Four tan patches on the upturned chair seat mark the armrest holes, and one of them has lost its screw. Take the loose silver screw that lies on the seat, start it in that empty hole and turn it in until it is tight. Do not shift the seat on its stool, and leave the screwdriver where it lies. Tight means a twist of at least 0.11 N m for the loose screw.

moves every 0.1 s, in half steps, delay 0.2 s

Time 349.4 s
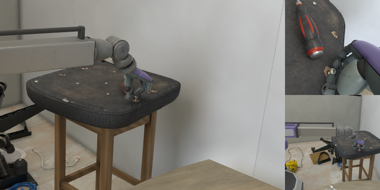C520 R509644622508599494555500584003t518532604i518565605m506536586r492531576l482531568e474593584

R498500501499450491500r500500501l500501502
R499498498501478497500
R499498498
hold
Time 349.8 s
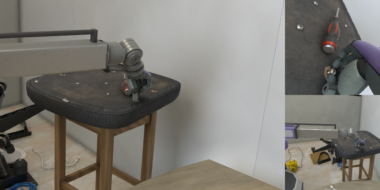C520 R509645623519598498508500600003t517532604i518564605m506536586r491532578l482532570e481593581

hold
R499498498500502500500t500503500i500497499
R499498498500504500500t500505500i500495499
Ri501495499
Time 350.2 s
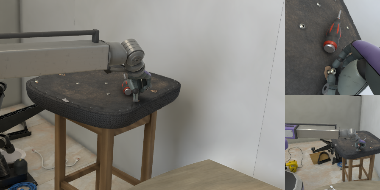C520 R510645623519598498508500600002t517533604i518563605m506536586r492532578l482532570e481593581

R497498499501504502500i500500501
R499498498501508502500t500499499i500498499
R499498498499516503500t501502497i501494497m500499498r500499496l501500498
R499498498501530504500t501506495i502491494m500498496l501499496
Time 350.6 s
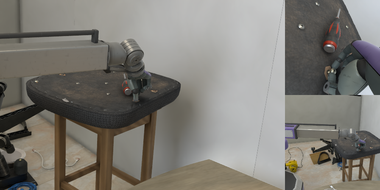C520 R509645623518598498511500599000t517536604i518561605m506536586r492532578l482532570e480593581

R499496498503546508500t501507496i502491495m500498496r500499496l502499496
R498498497507576514500t501508497i502491495m500498496r500499496l502499496
R498498494509604518500m500498496r500499496l501500496
R497502495514620517500t501503500i500497500m500499496r500499496l501499496
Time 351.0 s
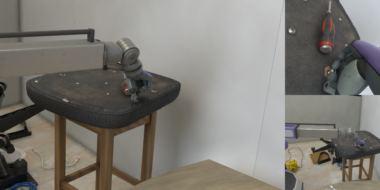C520 R509644623508600495549500587000t517538602i520556602m506533581r492530574l483531565e475593583

R497504495519626514500t501500501i499499501m500499496r500499496l500500497
R495504496523628509500m500500498r500499496l500500499
R495504496523628506500m500501499r500500498l500501502
R493506497524628501500
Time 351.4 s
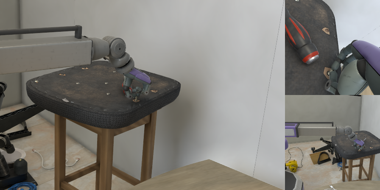C520 R508644623499600504595500532000t517539602i519557602m507532577r492529570l483531561e465593591

R493506497522620497500i500498500m500501501r500501500
R496504498514580496500
R499504498505536497500
hold
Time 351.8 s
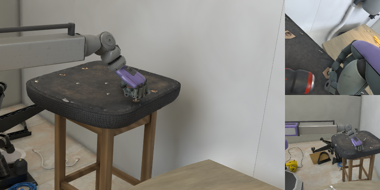C520 R508644623508598518591500459000t517538603i519557602m507533578r492530571l483531563e459594604

hold
hold
R500502500498498501500i500499500r499500500l500500501
R500500500499494503500i500499500r500500499l500500499
R500500500497486502500t500499500i500501500r501500500l501500500
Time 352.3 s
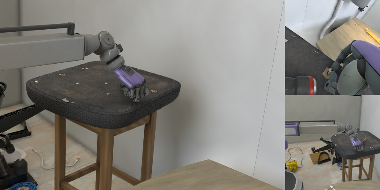C520 R508644623509598517590499456000t517538603i519557603m507533578r492530571l483531563e459595605

R500498500495474503500r501500500l501500500
R502498499491448504500t500498500i500502500
R502498499485422503500t500498501r499500500
R503498498481398501500t500495501i499505502
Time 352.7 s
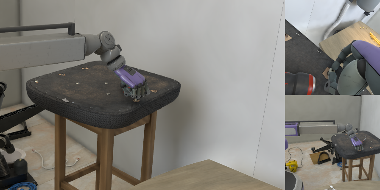C520 R508644623503599514598500479000t517536603i519558602m507534578r493530571l483531562e460594602

R502498499479384497500t500496500i499505502
R502498499478376493500i499505502
R501496502479374487500i500502500l500500501
R503496501483372482500m500501503r500500502l499500502
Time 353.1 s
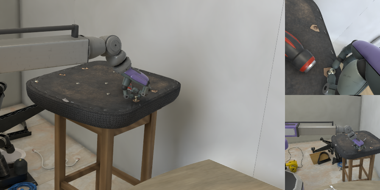C520 R508644622499600500589500545001t517532604i518563604m507534578r492530571l483531562e466593590

R503498501488376482500m500501505r500501503l499501504
R501500502492392481500i499500501m500501505l499501504
R501500502497416485500m500501505r500501504l500501506
R498500501500452493500m500501503l500501502
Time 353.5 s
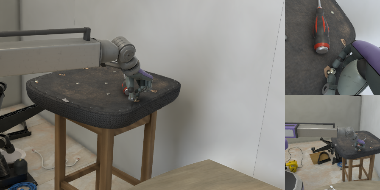C520 R509644623514599495529501596002t517532603i518564604m507534582r492531574l482532566e477593583

R499500498501480497500m500501503l500501502
Rm500501502r499500501l500500502
hold
hold
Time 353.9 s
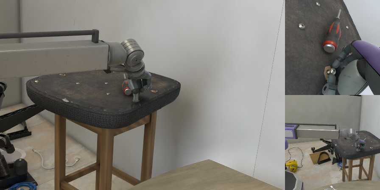C520 R510645623519598498508500600003t517532603i518564605m507536586r491531578l482532569e481594581

Rt500503501i500496499
Rt501504501i501495499
R497496499501502502500i501495499
R497496499501506502500t500503500i500499500
R499498498501510502500t500500499i500498499
R499498498499516503500t500503497i501494497m500499497r501499497l501500498
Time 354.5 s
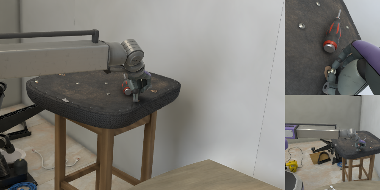C520 R509645623518598499509500600000t518535605i519560605m507536586r491531578l482532570e480593581

R499498498501528504500t501507495i502491494m500498496r501499496l502499496
R498496497503546508500i502491494m500498496r500499496
R499498496506576513500t501509496i502490495m500498496r500499496l502500496
R498500494509604518500t501507497i501493497m500498496r500499496l501500496
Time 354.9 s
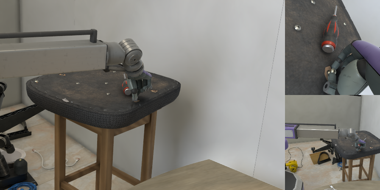C520 R509645623515599496523500597000t517536603i519558603m507534584r492531575l483531567e477593582

R498502494515622519500t500503500i500496499m500499496r500499496l501499496
R498504494520628516500t501501500i500498499m500499496r500499496l500500497
R497504495521628510500m500501498l500500499
R496504493523626506500r500500498l500501502
